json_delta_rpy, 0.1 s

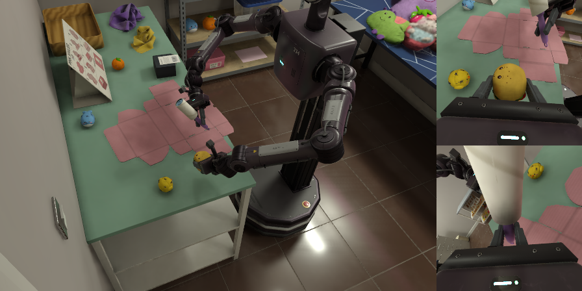R 492 -76 905, 18 88 -44, 66 -45 -61, 21. L 560 124 900, 12 -76 -64, -99 -15 0, 68. Base. Camera 917 955 2015, -30 -59 -75, -91 41 4

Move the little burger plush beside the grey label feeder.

{"right": {"grip": 0.00}, "left": {"position": {"x": 0.1, "y": 0.0, "z": 3.8}, "grip": 0.61}}
